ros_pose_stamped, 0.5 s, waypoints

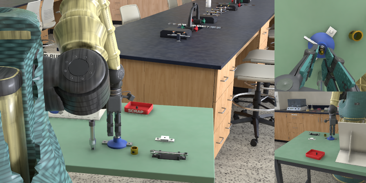R 604 -278 925, 0 0 -100, -99 -10 0, 19. Camera -848 -328 1575, 95 -3 -32, -3 -100 0
pose: {position: {x: 0.6043, y: -0.2779, z: 0.9246}, orientation: {x: 0.743, y: -0.670, z: 0.000, w: 0.001}}
gripper: {position: 0.0191}

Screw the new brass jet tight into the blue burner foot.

pose: {position: {x: 0.5956, y: -0.2854, z: 0.9250}, orientation: {x: 0.979, y: -0.202, z: 0.000, w: -0.003}}
